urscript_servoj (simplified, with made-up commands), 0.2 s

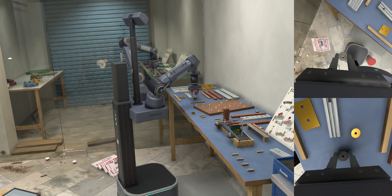R joints -8 64 31 77 -51 65 -18, 520 23 883, 0 0 -100, 96 -28 0, 35. L joints -10 -9 -30 110 -25 71 0, 300 395 1073, 1 0 -100, 24 -97 0, 26. Torso joints 532. Base. Camera -734 -2073 1499, 35 91 -24, 93 -37 -6
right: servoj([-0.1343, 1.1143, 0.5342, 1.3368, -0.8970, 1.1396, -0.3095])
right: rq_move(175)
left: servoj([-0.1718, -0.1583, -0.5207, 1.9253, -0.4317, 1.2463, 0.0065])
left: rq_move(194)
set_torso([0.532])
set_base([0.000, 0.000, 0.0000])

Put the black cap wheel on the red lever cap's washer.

right: servoj([-0.1021, 1.0298, 0.5444, 1.4036, -0.8767, 1.1604, -0.3252])
right: rq_move(198)
left: servoj([-0.1720, -0.1592, -0.5202, 1.9259, -0.4321, 1.2464, 0.0072])
left: rq_move(255)
set_base([0.000, 0.000, 0.0001])
